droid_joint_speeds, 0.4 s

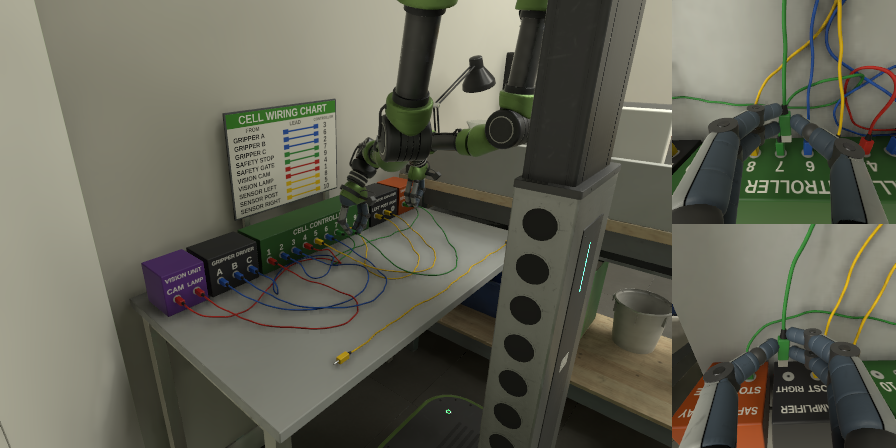R joints 6 -2 84 -37 -74 -94, 453 -318 879, 4 5 -100, -12 99 5, 8, tips 0 -14 144, 12 11 146, -12 11 146. L joints -38 13 65 -34 -96 -58, 454 2 878, 3 -4 -100, 15 99 -3, 8, tips 0 15 145, 12 -11 146, -12 -10 147. Torso joints 826. Base. Camera -374 913 1397, 65 -66 -38, -72 -70 -2

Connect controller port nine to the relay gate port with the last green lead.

[0.04, 0.01, -0.03, 0.01, 0.03, -0.02, 1.00, 0.000, 0.000, 0.000, 0.000, 0.000, 0.000, 0.000, 0.000, 0.000, -0.02, 0.03, -0.05, 0.00, 0.00, 0.02, 1.00, 0.000, 0.000, 0.000, 0.000, 0.000, 0.000, 0.000, 0.000, 0.000, 0.000, 0.010, -0.076, 0.005]
